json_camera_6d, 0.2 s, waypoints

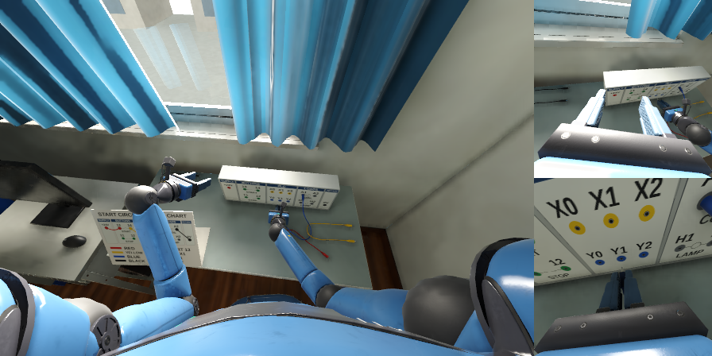R 65 162 978, 9 -29 95, 99 9 -7, 11. L -249 5 686, 35 -24 91, 91 34 -26, 60. Base. Camera 940, 0 -61 -79
{"right": {"position": [0.065, 0.162, 0.978], "rotation": [0.063, -0.952, -0.301, 0.994, 0.087, -0.070], "gripper": 0.011}, "left": {"position": [-0.249, 0.005, 0.686], "rotation": [0.242, -0.912, -0.332, 0.905, 0.336, -0.261], "gripper": 0.060}, "base": [0.000, 0.000, 0.000]}

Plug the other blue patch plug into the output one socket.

{"right": {"position": [0.066, 0.153, 0.984], "rotation": [0.063, -0.952, -0.301, 0.994, 0.088, -0.070], "gripper": 0.000}, "left": {"position": [-0.249, 0.005, 0.686], "rotation": [0.242, -0.911, -0.332, 0.905, 0.336, -0.261], "gripper": 0.060}, "base": [0.000, 0.000, 0.000]}
